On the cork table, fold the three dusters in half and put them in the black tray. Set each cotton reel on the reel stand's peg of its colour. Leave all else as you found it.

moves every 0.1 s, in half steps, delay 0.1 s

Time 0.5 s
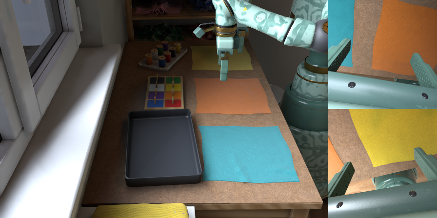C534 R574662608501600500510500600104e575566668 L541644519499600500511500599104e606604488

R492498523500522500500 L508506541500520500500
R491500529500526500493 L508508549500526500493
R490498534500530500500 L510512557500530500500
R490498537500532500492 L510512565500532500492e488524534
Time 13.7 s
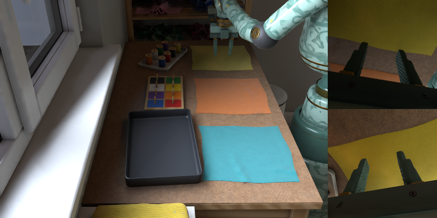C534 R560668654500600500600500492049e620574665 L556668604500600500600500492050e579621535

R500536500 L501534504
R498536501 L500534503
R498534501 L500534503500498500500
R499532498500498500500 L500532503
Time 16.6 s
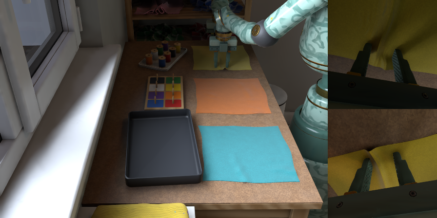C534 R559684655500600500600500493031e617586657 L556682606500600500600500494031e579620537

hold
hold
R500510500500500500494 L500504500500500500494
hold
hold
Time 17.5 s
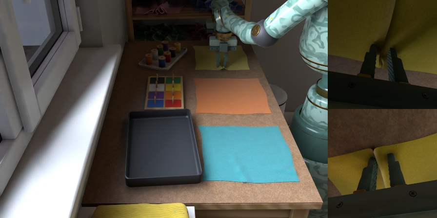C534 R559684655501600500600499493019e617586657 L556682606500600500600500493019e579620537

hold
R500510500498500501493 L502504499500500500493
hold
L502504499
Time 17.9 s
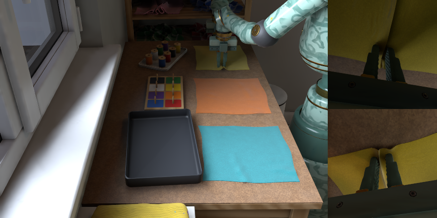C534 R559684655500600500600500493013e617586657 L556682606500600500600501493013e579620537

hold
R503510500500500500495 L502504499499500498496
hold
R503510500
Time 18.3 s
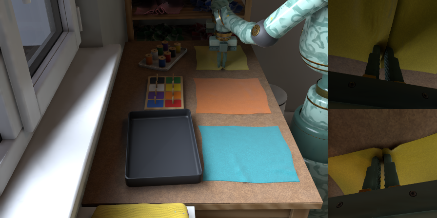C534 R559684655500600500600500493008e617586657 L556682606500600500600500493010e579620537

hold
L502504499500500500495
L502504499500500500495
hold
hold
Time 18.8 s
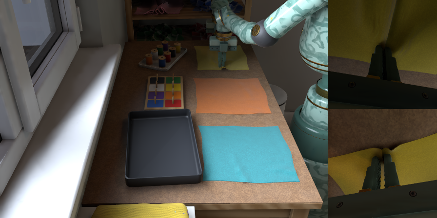C534 R559684655500600500600500493008e617586657 L556682606499600501600501493003e579620537

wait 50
R503504500 L500500497
R504498499 L500494497
R503490500500500500495 L500484497
R502480499 L500476497
R500470497 L502470499
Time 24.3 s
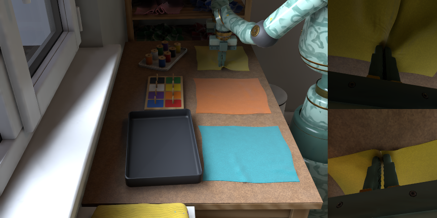C534 R559684655500600500600500493007e617585658 L556681606500600500600500493003e579620537

R502466499 L501466502
R502462499 L501462502
R500456497 L501458502
R500454497 L503456500
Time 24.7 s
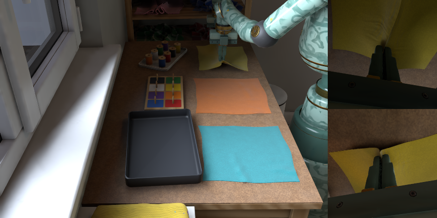C534 R559677654500600500600500493002e618580661 L556674606500600500600500493003e579620537

R500454497 L501454502
R502454499 L500452500
R500452500 L500452500499498498500
R502452499 L502452499
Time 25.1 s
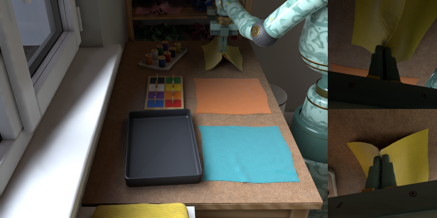C534 R559667654500600500600500493002e620573665 L556664606499600500600501493003e579620538

R502454499 L502454499500500500500
R502458499 L502458499500504500500e491490504
R500460497500502500500 L499462498500506500500e476484498
R501460492500508500500 L491462491500510500500e464482491
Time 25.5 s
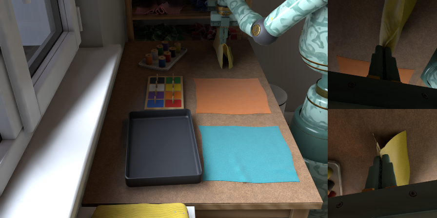C534 R559658654500600500600500493002e621567667 L556655606500600501600500493003e579619539

R501462482500514500500 L485464483499512498500e458482483
R506464471500518500500 L480466475499516498500e452480475
R506466464500518500500 L475468469500516500500e449478468
R506468461500518500500 L472472466500516500500e449476463
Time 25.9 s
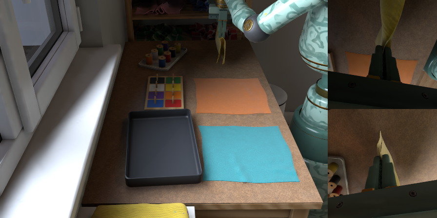C534 R559650651500600500599500485002e622561668 L553647603500600500599500484003e571615536

R508474460499518498500 L471474467499516498500e450472465
R507478463500518500500 L473480470499516498500e456472467
R504482465500516500500 L477482475499516498500e460474469
R504484465500516500500 L478484476500518500500e466476470
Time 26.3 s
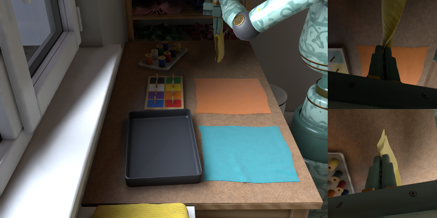C534 R561644643500600500596500472002e622557668 L547642596500600500596500472003e561609528

R505488466499516498500 L478486476500518500500e470476472
R505488469500516500500 L479490478500516500500e477480475
R504492472500514500500 L483492480500512500500e482486479
R502494476498512501500 L485494483500510497500e487488482
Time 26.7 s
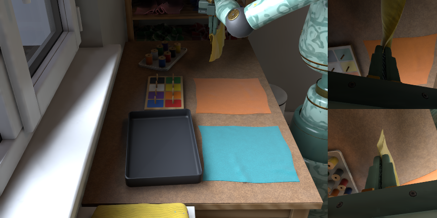C534 R562641636500600500592500461002e620556667 L542639592499600500592501460003e554605523

R502496479498510501500 L488494487499510498500e489490485
R503498483500508500500 L490498490500508500500e493494490
R503500488 L494500492500506500500
R501498494500502500500
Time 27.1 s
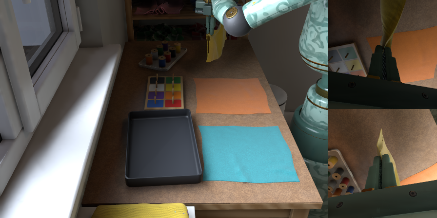C534 R562640631500600500589500454002e619556666 L540638589500600500589500454003e552603520

R502500499
hold
hold
hold
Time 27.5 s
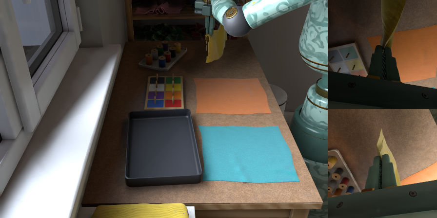C534 R562640631500600500588500453002e619556665 L539638588500600500588500453003e552603519

hold
hold
hold
hold
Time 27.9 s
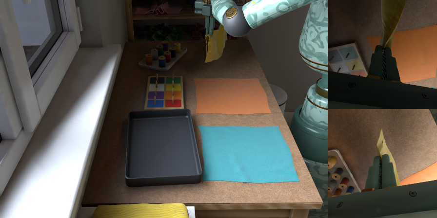C534 R562640631500600500588500453002e619556665 L539638588500600500588500453003e552603519

hold
hold
B500502502
B500509509
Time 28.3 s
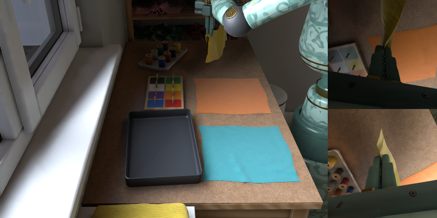C534 R562640631500600500588500453002e619556665 L539638588500600500588500453003e552603519

B500519520
B500529531
B500538540
B500546548
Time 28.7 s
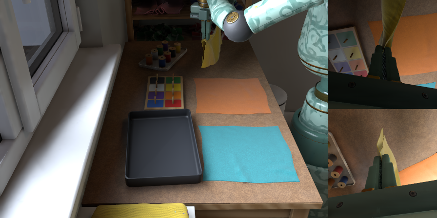C534 R553641617500600500591500459002e610556657 L533638573500600500591500459003e550603508

B499552554
L500498497 B498557559
B498560562
B498560564
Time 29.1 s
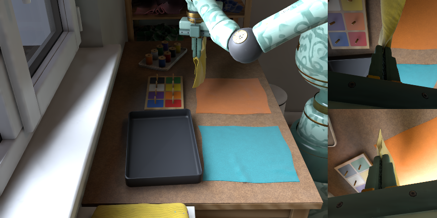C534 R533641579500600500597500475002e584556630 L521638532500600500597500474003e548603473

B498559563
B499557560
B499553555
B499547549
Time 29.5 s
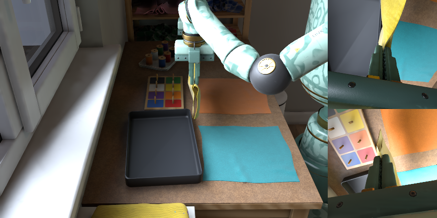C534 R520640534500600500600500492002e560556593 L516638486500600500600500492003e554602432

B499540542
B500531533
L501498504498500501500 B500521522
L501500504 B500511511
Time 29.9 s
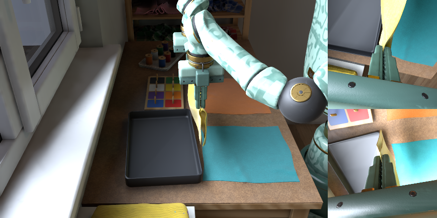C534 R515640504500600500600500504002e548556565 L517638456500600501600500504003e562603404

hold
hold
hold
hold
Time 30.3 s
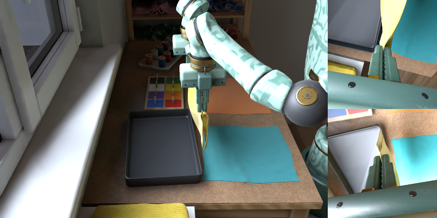C534 R515640502500600500600500505002e547556561 L518638454500600500600500505003e564603400

hold
hold
hold
hold
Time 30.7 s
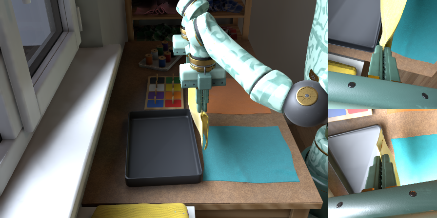C534 R515640502500600500600500505002e547556561 L517638453500600500600500505003e564603400

hold
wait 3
R496498498500500503500 L496498498
R491496494 L491496494500500503500
R486494491499500506500 L486496491500500507500
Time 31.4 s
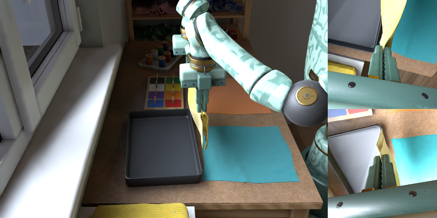C534 R515640502499600500600501505002e547556561 L517638453500600500600500505003e563602400

R481494487500500507500 L481496487500500507500
R475494486500500510500 L475494486499500508500
R471494484500500510500 L469494485498500511500
R465494483499500513500 L465496483499500513500
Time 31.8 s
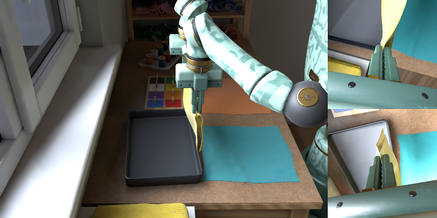C534 R511639499495600500600505505002e546555558 L513637451495600500600505504003e564603400

R460494482499500516500 L463496483501500514500
R455494483499500516500 L457496482499500516500
R455496483499500516500 L454496484499500516500e501506509
R456496487499500516500 L453496487499500516500
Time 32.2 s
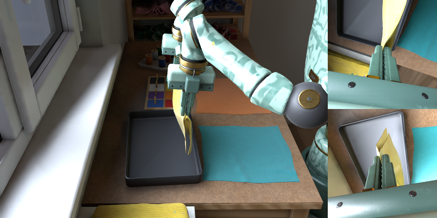C534 R502639495485599499599515504002e545556554 L505637447486599499599514505003e564603400

R454496491499500516500 L454498491500502517500
R451498494500500517500 L453498493499502518500
R452502495500500517500 L451500494499500518500
R450504496499498518500 L449502498499500518500
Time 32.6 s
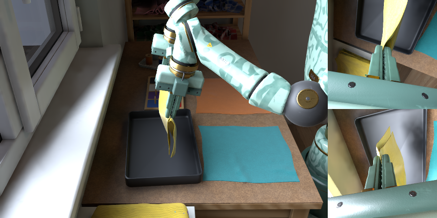C534 R492638493474597499597526504002e544557550 L495637445475597499597525504003e564603402

R450506499499500518500 L448506500499500518500
R450508499499500518500 L450508499500500520500
R453510500500500517500 L453510497500500520500
R457512499500500517500 L459512498500500517500
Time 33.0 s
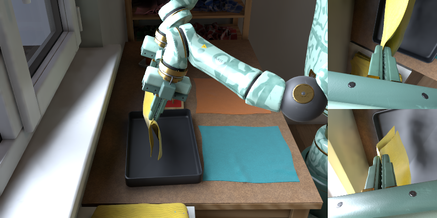C534 R482640493463593498593538504002e544560547 L484638445463593498593537504003e562602404

R464512499499500516500 L464514499501500514500
R472518498498500511500 L470516500498500511500
R477520499499500508500 L477520499499500508500
R483520500500500507500 L483520500500500507500
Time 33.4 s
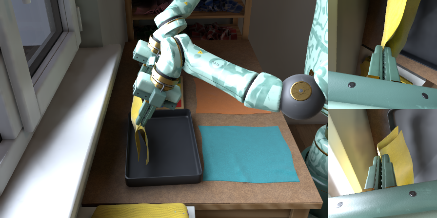C534 R474643492454589498588547504002e543565544 L476641444454589497589546504003e562601406

R487518499 L489520498
R492516499500500503500 L492516499501500504500
R494510499500500503500 L494512499
R496504501
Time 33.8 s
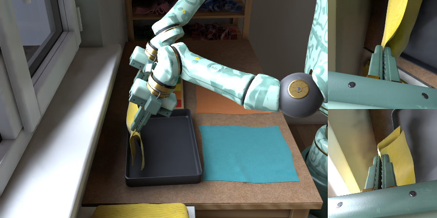C534 R471647492451587498587549504002e544569541 L473646444451587498587549504003e562602407

hold
L501498502
hold
hold
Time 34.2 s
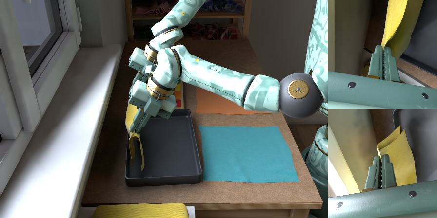C534 R470648492450587498587550504002e544570541 L472646444450587498587550504003e562602407

hold
R503498500
hold
hold
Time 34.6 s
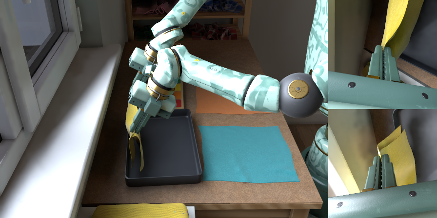C534 R470648492450587498587550504002e544570541 L472646444450587498587550504003e562602407

L503498500
hold
hold
L500498500
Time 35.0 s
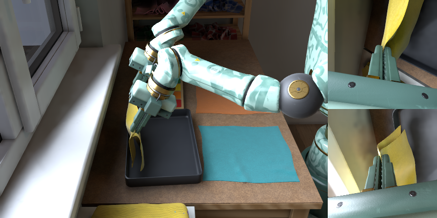C534 R470648492450587498587550504002e544570541 L472646444450587498587550504003e562602407

hold
hold
hold
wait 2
R504500499 L504502499
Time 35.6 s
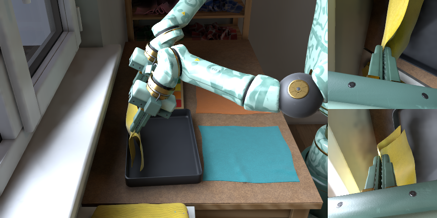C534 R470648492450587498587550504002e544570541 L472646444450587498587550504003e562602407

R507504500 L508504501
R513508501 L513508501499500498500
R517510503500500497500 L517510500
R520514503 L520514500500500497500
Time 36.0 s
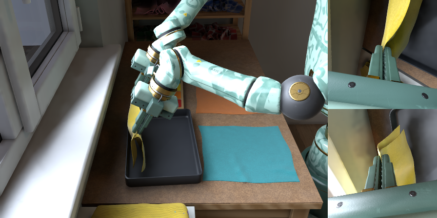C534 R472649492450587498587550504002e544570542 L474648444451587497587549504003e562603407

R523516501500500497500 L523516501500500497500
R524518500499500496500 L526518501500500497500
R527518500499500496500 L528520502499500496500
R528520502499500496500 L527520503501500494500
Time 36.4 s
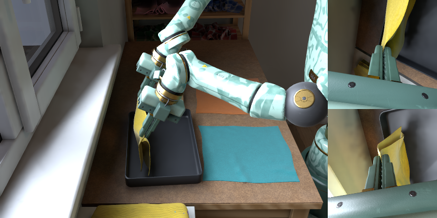C534 R476653493453588498588547504002e544571543 L479651444452588498588548504003e565606405

R527520503502500496500 L526518501501500494500
R526518501502500496500 L527518500
R527518500499500496500 L527518500499500496500
R527520500499500496500 L528520502501500494500
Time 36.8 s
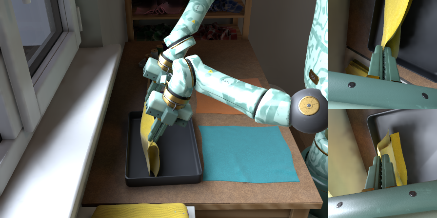C534 R482657493455589498589545504002e544572545 L484656445455589498589545504003e567609403

R526520501499500496500 L527520503501500494500
R526520501501500494500 L527520503
R526520501 L526520501499500496500
R526520501500500497500 L526520501499500496500
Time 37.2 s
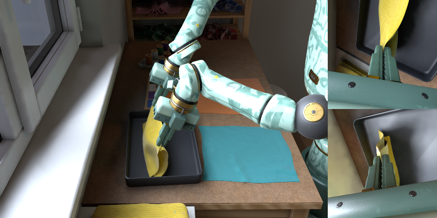C534 R487662493459591498591541504002e545573546 L490660445458591498591542504003e570612402

R526520501499500496500 L527522500501500494500
R526520501501500494500 L527520500501500494500
R526522501501500494500 L526520501
R526522501499500496500 L524522502499500496500
